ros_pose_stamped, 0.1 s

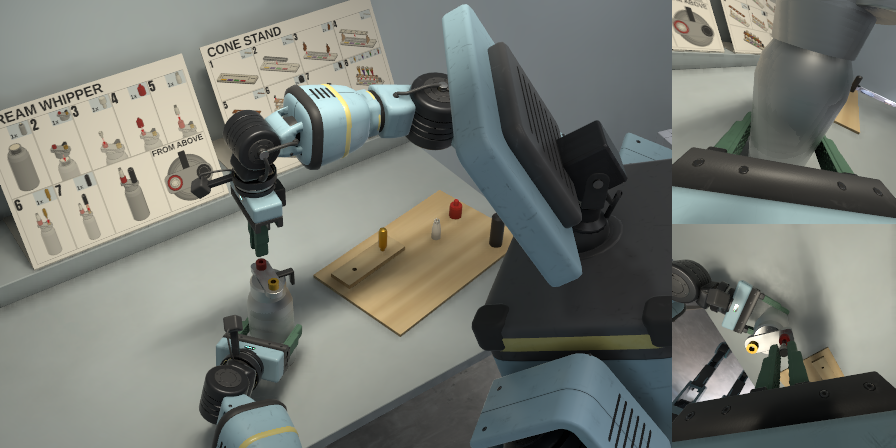R 602 -61 242, 2 0 -100, 74 -67 1, 12. L 582 -51 67, 7 -97 -23, -100 -8 0, 76. Base. Camera 24 937 1227, 31 -71 -64, -92 -39 -2
right_pose: {position: {x: 0.6017, y: -0.0606, z: 0.2423}, orientation: {x: 0.914, y: 0.406, z: 0.010, w: 0.002}}
right_gripper: {position: 0.0116}
left_pose: {position: {x: 0.5823, y: -0.0507, z: 0.0669}, orientation: {x: 0.576, y: -0.532, z: 0.454, w: 0.422}}
left_gripper: {position: 0.0764}
base: {forward: 0.0000, left: 0.0000, turn_left: 0.000}

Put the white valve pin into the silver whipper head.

right_pose: {position: {x: 0.6013, y: -0.0610, z: 0.2329}, orientation: {x: 0.914, y: 0.406, z: 0.014, w: 0.003}}
right_gripper: {position: 0.0000}
left_pose: {position: {x: 0.5823, y: -0.0509, z: 0.0668}, orientation: {x: 0.576, y: -0.533, z: 0.453, w: 0.423}}
left_gripper: {position: 0.0666}
